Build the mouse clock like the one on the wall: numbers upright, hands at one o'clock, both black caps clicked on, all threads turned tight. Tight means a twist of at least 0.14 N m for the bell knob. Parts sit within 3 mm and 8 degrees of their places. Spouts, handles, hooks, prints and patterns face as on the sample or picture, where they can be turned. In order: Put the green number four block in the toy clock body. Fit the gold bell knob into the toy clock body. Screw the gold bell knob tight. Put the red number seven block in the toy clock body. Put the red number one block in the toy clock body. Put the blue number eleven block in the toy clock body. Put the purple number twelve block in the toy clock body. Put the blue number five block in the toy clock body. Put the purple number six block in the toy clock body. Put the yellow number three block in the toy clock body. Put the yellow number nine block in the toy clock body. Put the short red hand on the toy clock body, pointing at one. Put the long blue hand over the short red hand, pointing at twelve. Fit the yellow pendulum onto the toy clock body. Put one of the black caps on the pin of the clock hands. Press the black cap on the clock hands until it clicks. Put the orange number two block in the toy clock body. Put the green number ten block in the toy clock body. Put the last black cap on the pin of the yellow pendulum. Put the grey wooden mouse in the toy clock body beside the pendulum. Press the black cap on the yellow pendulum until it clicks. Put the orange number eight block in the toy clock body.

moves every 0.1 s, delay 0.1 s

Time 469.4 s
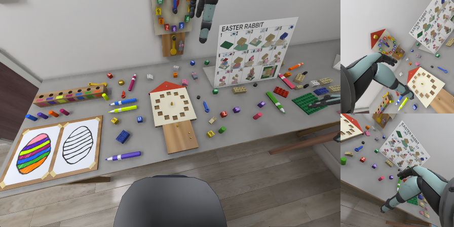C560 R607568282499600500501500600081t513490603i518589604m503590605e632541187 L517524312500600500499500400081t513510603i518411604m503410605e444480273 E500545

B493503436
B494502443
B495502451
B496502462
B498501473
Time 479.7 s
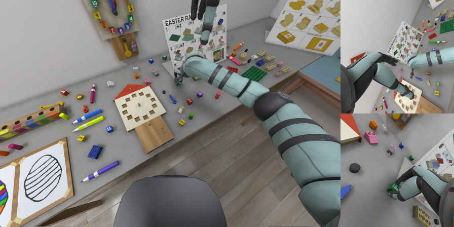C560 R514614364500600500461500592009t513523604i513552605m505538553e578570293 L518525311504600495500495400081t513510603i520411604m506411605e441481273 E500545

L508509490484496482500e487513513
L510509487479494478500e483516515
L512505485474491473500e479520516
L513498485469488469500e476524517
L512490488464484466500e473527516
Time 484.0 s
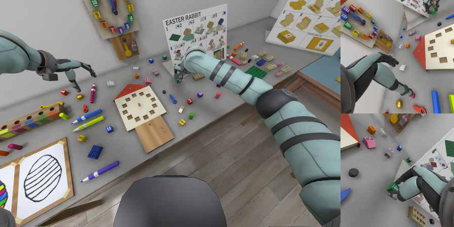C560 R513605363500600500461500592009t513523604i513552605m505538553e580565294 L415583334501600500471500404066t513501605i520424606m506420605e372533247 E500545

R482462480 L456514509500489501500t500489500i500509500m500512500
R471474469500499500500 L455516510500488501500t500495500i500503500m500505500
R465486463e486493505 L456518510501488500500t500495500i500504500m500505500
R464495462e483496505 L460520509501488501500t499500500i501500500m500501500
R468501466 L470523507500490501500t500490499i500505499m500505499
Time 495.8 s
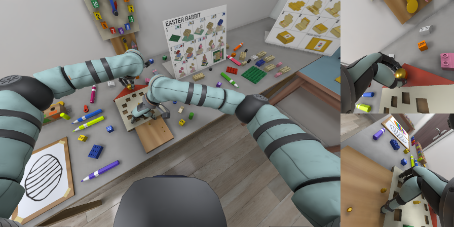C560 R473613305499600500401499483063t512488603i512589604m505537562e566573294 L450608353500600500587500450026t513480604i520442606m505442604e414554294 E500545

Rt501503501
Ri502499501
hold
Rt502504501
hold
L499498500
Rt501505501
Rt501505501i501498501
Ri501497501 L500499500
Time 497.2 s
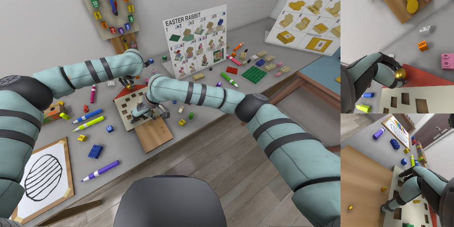C560 R473612305501600500401501483062t513490602i513591603m505537562e565573294 L450608353500600500587500450026t513480604i520442606m505442604e414554294 E500545

Rt501505501 L500499500501500500500
Ri501494502 L499499499504500499500
L498499499504500499500
L499500499
Rt500506501i501493502 L500502500
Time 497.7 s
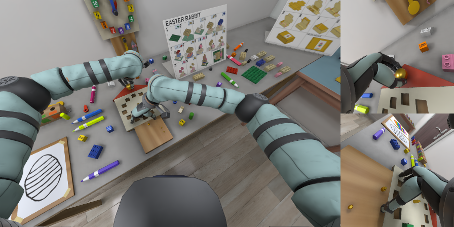C560 R473612305500600500401500483062t513489602i513591603m505537562e566573294 L450608353501600504587501450026t513480604i520442606m505442604e412555293 E500545

Ri501493503 L500503500
Ri501492503 L500503500
L500502500
Ri501491503 L500501500t500489497i499506498m501505499
Lt500491498i499505499m501504499
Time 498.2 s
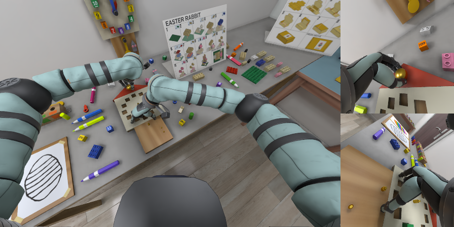C560 R473612305501600500401501483061t513490602i513590603m505537562e565573294 L450610353501600504587501450026t512480604i520442606m505442604e412556293 E500545

hold
Rt499505501 Lt501490498
Ri500491503
hold
Ri500490503
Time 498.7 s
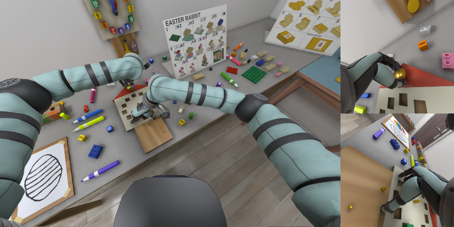C560 R473612305500600500401500483062t513489602i513590603m505537562e565573294 L450610353501600504587501450026t512481604i520442606m506441605e412556293 E500545

hold
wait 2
Ri501490503
Lt502490498
hold
hold
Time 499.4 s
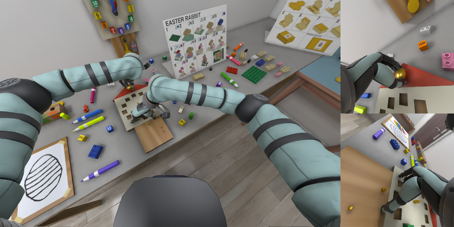C560 R473612305500600500401500483062t512489602i512589604m505537562e566573294 L450610353501600504587501450026t512481604i520442606m506441605e412556293 E500545

hold
Ri502490503
hold
hold
L501500499500502500500
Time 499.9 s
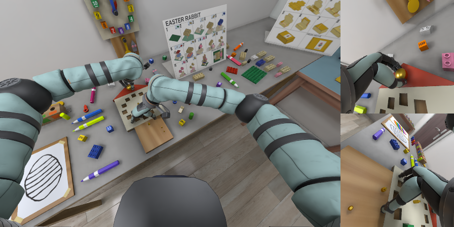C560 R473612305500600500401500483062t513489602i513589604m505537562e566573294 L450610353501600504587501450026t513481604i520442606m506441605e412556293 E500545

L501500500500515500500
Rt500506501 L501499500500529499500
L501499500500539499500
L501499500500546500500
L502499500500549500500e470497479
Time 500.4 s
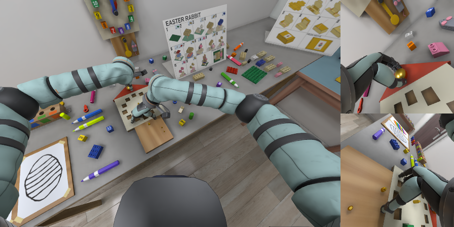C560 R473612305500600500401500483062t513489602i513589604m505537562e566573294 L450610353503600503546501411026t513480604i520441606m506441605e400558286 E500545

L502499500500549499500
R502509499 L502499499500550499500
L503499499500550499500t502490498i499506498
L503499499500550499500i499507498m500506498
Ri501490503 L503499499500549500500t503489497
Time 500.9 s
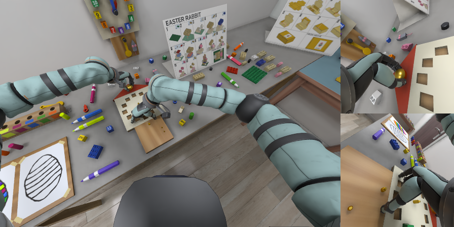C560 R473612305500600500401500483062t513489602i513589604m505537562e566573294 L450610353504600499456501410026t512480604i519442605m506441605e390555278 E500545

L502498499500549500500t503489498
Ri501489503 L503498498500550499500
L503498498500550499500
L503498497499550499500
L503498497499550500500
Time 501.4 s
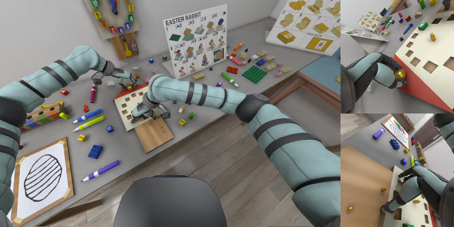C560 R473612305500600500401500483062t513489602i513589604m505537562e566573294 L450610352502600496402501481026t512481605i519443605m506442605e401561285 E500545

L503498497500549500500t503491498i500504499m500504499
L502498497500544501500t501496500i500501500m500501500
L502498497500536501500t500499500i500499500m500499500e558496523
L502498497500521501500t500500499i500498500m500498500
Ri501488503 L502499496499508501500t500501500i500497500m500497500
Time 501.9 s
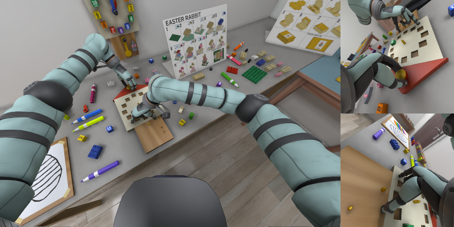C560 R473612305500600500401500483062t513489602i513589604m505537562e566573294 L450610352500600496412502548030t512484605i519442605m506441605e424560296 E500545

Lt500500499i500496500m500496500
Ri502487503 Lt500503500i500494500m500494500
L500499499t500504500i500494500m500495500
Ri502486503 Lt501503500m500496500
Ri502485503 Lt501501500
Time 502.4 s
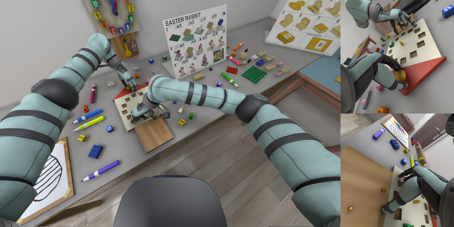C560 R473612305500600500401500483062t512489602i513589603m505537562e566573294 L450610352499600496413502550042t512489605i519435605m506434605e426559297 E500545

hold
Li501499500
Ri502485504 Lt500501500i501498500m500498500
Rt501506502
L501499498500498500500t500499500i500500501m500500501
L501499498500487500500i500501500
L500499499500473500500m500501500
Rt501506501 L500499500500461500500
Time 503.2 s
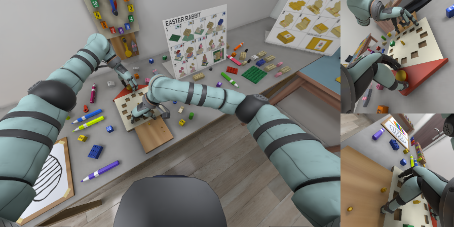C560 R473612305499600500401499483062t512488602i513588604m505537562e566573294 L451610352499600495407501538043t513488605i520433606m506433606e417562293 E500545

L500499500500454500500
L500499500500451500500
Rt501506501 L500499501501450499500
L500499501501451499500
L500499500501451499500
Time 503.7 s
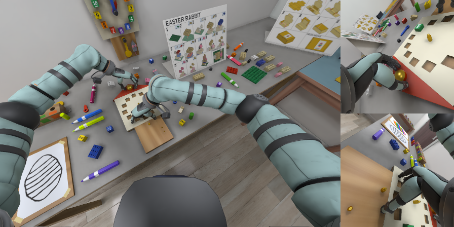C560 R473612305499600500401499483062t513488602i513589604m505537562e566573294 L450610353502600496412500453042t513488605i520434605m506433605e395564279 E500545

L501499500501451499500
L501499500500451499500
L500499501500451499500
L500499501500451500500
L500498501500450500500
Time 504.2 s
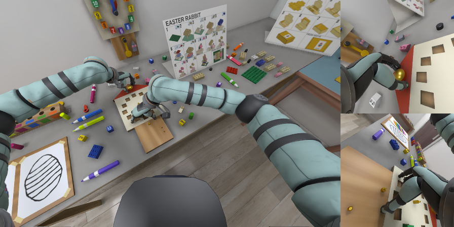C560 R473612305499600500401499483062t513488602i513589604m505537562e566573294 L450611353505600500485500401042t513488605i520434605m506433605e393562278 E500545

L500498501501450501500
L500499501500450501500
L499499501500451501500t500498500i500502500m500502500
L499499500500456501500t500495500i500505500m500505500
Rt501506501 L500498499500464501500e529497518
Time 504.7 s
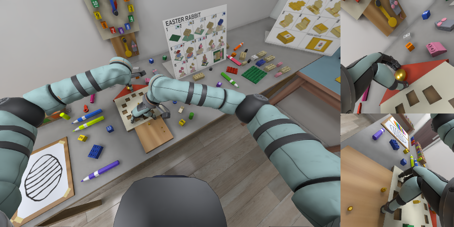C560 R473612305499600500401499483062t513488602i513589604m505537562e566573294 L450610354503600504570501428040t513487605i520435605m506434605e408565288 E500545

Ri502485503 L501499499499478501500t500495500i500505500m500505500
L501499500499493501500t500499500i500505500m500505500
L500499500499511500500t500501500i500505500m500505500
L500499500500527500500i500505500m500505500
L500500499500539500500i500505500m500502500
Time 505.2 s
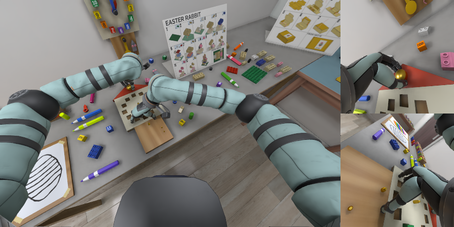C560 R473612305499600500401499483062t513489602i513589604m505537562e566573294 L449610353502600504579501439030t513485605i520442605m506442605e408564289 E500545

L501500499500546500500t500495499i499501499
L502499500500549499500t500490499i499503499m500502499
L502499500499550499500t501487497i499505498m500504498
L502499499500550500500t501489498m500505498e479491484
L502499499500549500500t501489498i499507499m500507498
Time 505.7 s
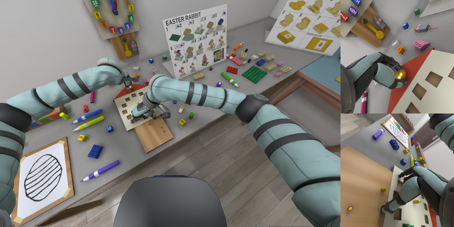C560 R473612305499600500401499483062t513488602i513588604m505537562e566573294 L450610353504600500503500400026t512481604i520443605m505442605e393562278 E500545

L502499499500549499500
L502499499500549499500
L501499499500549499500
L501499499500550500500
L502499499500550500500
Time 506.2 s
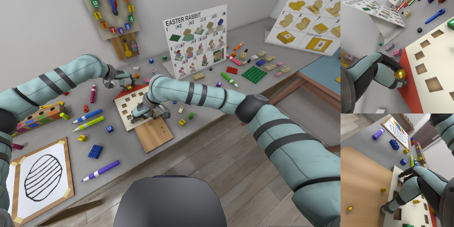C560 R473612305499600500401499483062t513488602i513588604m505537562e566573294 L450610353503600497422501438026t512481604i520443606m505443605e394563279 E500545

Ri501485503 L502498498500550500500
L501498498500550500500
L501499498500549500500t501491498i500505498m500505498
L501498498500543500500t501497500i500502500m500502500
L501498499500536501500t501500500i500499500m500499500
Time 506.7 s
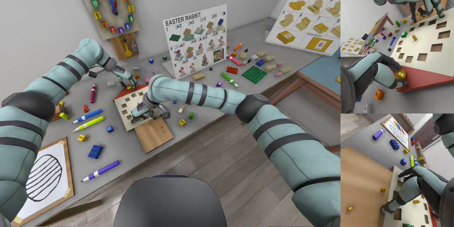C560 R473612305499600500401499483062t513488602i513588604m505537562e566573294 L450610353501600496403502525026t512482604i520444605m505443605e417562294 E500545

L500498498500522501500t500501500i500498500m500498500
L500498498500508502500t499501500i500498500m500498500
L500499498t499502500i500497500m500497500
Lt499504500i500494500m500494500
Lt500506500i500492500m500493500
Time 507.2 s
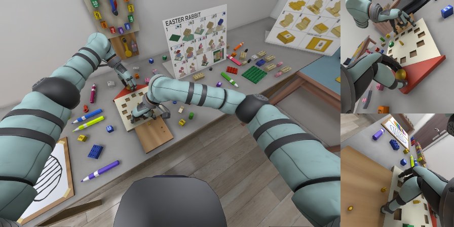C560 R473612305499600500401499483062t513488602i513588604m505537562e566573294 L450610353499600496414501550033t513485605i520440606m505440605e427559297 E500545

Lt500503500
hold
hold
L501499497
hold
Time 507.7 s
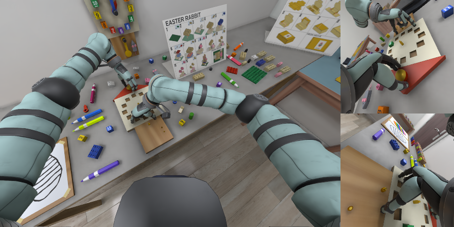C560 R473612305499600500401499483062t513488602i513588604m505537562e566573294 L450610353499600496413501550043t512489605i520433606m505434605e426559297 E500545

hold
hold
hold
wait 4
L500499499500486500500e480512492
L500499499500470500500
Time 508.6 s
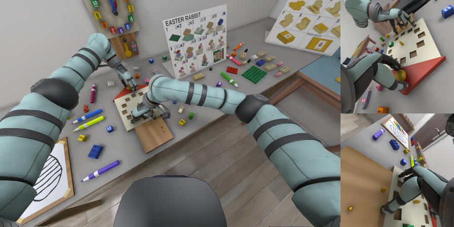C560 R473612305499600500401499483061t513489602i513588604m505537562e566573294 L450610352499600495410501543043t512489605i520433606m505434605e422561295 E500545

L499499499500459500500
L500499500500453499500
Ri501486503 L501499500501451499500
L500499500501451499500
L500499500500451499500
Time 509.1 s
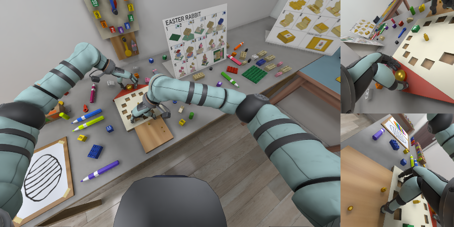C560 R473612305499600500401499483061t513489602i513588604m505537562e566573294 L450610352502600497408500460043t512489605i520433606m505433605e398567281 E500545

L501500500500450499500
L501500500501451500500
L501499500501451499500
L500499501500451499500
L500499501500451500500
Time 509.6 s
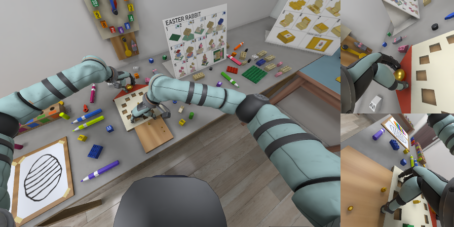C560 R473612305499600500401499483061t513489602i513588604m505537562e566573294 L450610353504600499478500403043t512489605i520433606m505433605e392564277 E500545

L500499501500450500500
L499499501500450500500
L499499500500450501500
L500499499500451501500t500495500i500503500m500503500
L500499500500457501500t500493500i500505500m500505500
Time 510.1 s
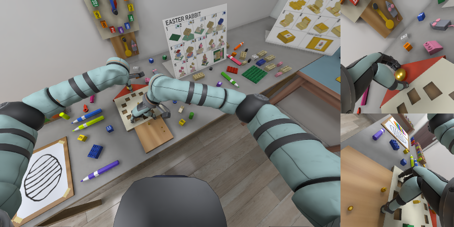C560 R473612305499600500401499483061t513489602i513588604m505537562e566573294 L450610353504600504565500424042t512488605i520433606m505434605e405567286 E500545

L500499500500465501500i500505500m500505500
L500499499499479501500t500495500i500506500m500505500
Rt502506501 L500499499499495501500t500500499i500506500m500505500
L500499500499513501500t501501500i500506500m500505500
L500499500500529500500i500506500m500505500
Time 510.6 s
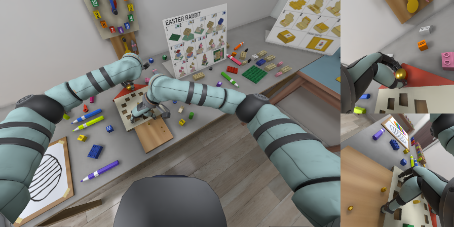C560 R473612305499600500401499483061t513489602i513588604m505537562e566573294 L449610353501600504582501442029t513483604i520442606m505441606e411568289 E500545

L501499500500540499500t500496499i500502499m500501499e471499483
L502499500500546500500t500492499i499504499m500503499
L502500499500549500500t501488498i499506498m500505498
L502499499500550500500m500506498
L502499499500550499500t501489498i499508498m500507498
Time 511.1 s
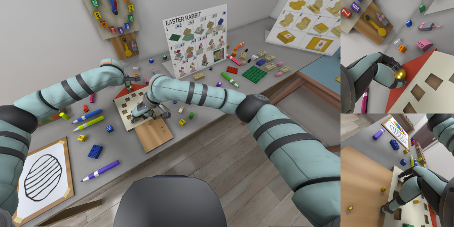C560 R473612305499600500402499483061t513489602i513588604m505537562e566573294 L450610353503600502510501401026t513481604i520442606m505442605e395566279 E500545

Rt501506501 L502499499499549499500
L502499499499549499500m500508497
L502499498500549499500
L502499498500549499500
L502499498499549499500
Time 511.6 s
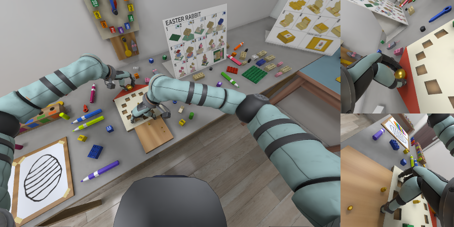C560 R473612305499600500402499483061t513489602i513588604m505537562e566573294 L450610353503600498427501432026t512481604i520443605m505442605e392564277 E500545

L502498498499550499500
L502498498499550500500
L502498497499550500500
L502498497499549500500t502492499i499505499m500505499
L502498497500544500500t501497500i500501500m500502500
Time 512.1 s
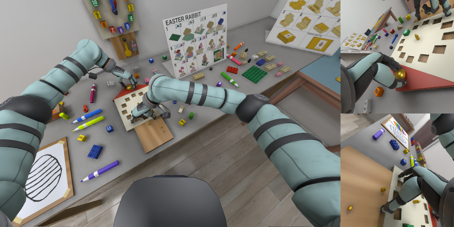C560 R473612305499600500402499483061t513489602i513588604m505537562e566573294 L450610352501600496402501518026t512482605i520444605m505442605e412564290 E500545

L501498497500536500500t501500500i500499500m500499500
L501498498499521501500t500500499i500498500m500498500
Lt500501500i500497500m500497500
Lt500501500i500497500m500497500
Rt501506501i501486503 Lt500504500i500493500m500494500
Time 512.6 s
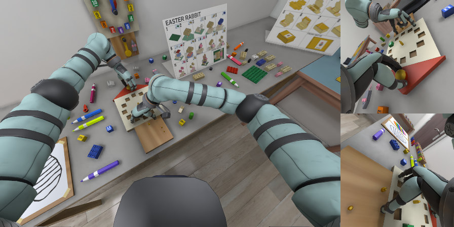C560 R473612305499600500401499483061t513489602i513588604m505537562e566573294 L450610352499600496413501550032t512485605i520440606m505439605e426560297 E500545

Lt500506500i500493500m500494500
Lt500505500
Lt501501500
L500499498
hold
L500499498500499500500t500499500
